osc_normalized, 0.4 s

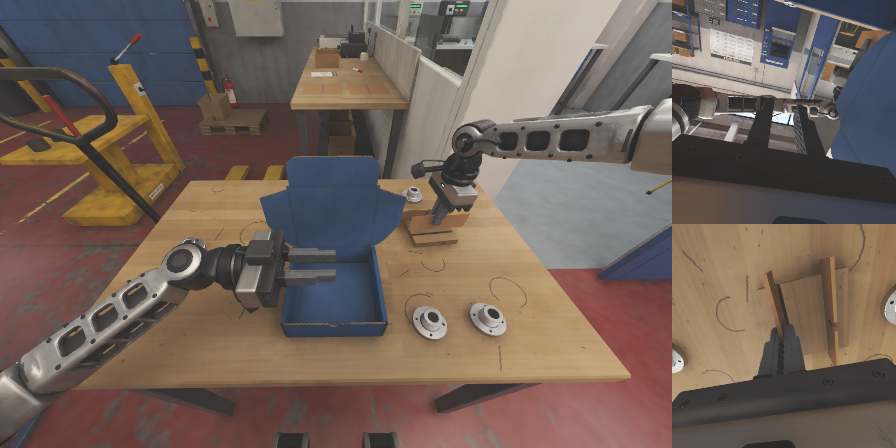R 532 -253 74, 0 4 -100, 99 11 1, 3. L 320 12 177, 1 -100 0, 100 1 0, 25. Base. Head 0 45. Camera 121 0 466, 71 0 -71, 0 -100 0

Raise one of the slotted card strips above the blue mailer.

[-0.396, 0.126, 0.219, 0.583, 0.057, -0.026, 1.00, 0.000, 0.000, 0.000, 0.000, 0.000, 0.000, 0.54, 0.000, 0.000, 0.000, 0.000, 0.000]
